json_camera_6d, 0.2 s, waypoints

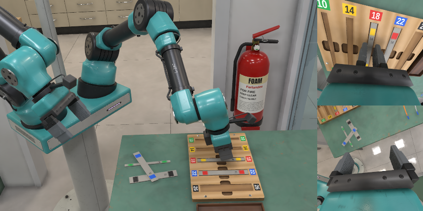R -215 50 861, 62 74 25, -24 49 -84, 94. L 209 148 1050, 31 80 52, -3 55 -83, 18. Camera 752, -6 -83 -55
{"right": {"position": [-0.215, 0.050, 0.861], "rotation": [0.748, -0.454, -0.484, -0.244, 0.489, -0.837], "gripper": 0.094}, "left": {"position": [0.209, 0.148, 1.050], "rotation": [0.949, -0.247, -0.194, -0.026, 0.553, -0.833], "gripper": 0.018}}

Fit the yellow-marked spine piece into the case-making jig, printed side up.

{"right": {"position": [-0.216, 0.050, 0.861], "rotation": [0.748, -0.454, -0.484, -0.244, 0.489, -0.837], "gripper": 0.094}, "left": {"position": [0.208, 0.157, 1.056], "rotation": [0.949, -0.254, -0.189, -0.021, 0.547, -0.837], "gripper": 0.018}}
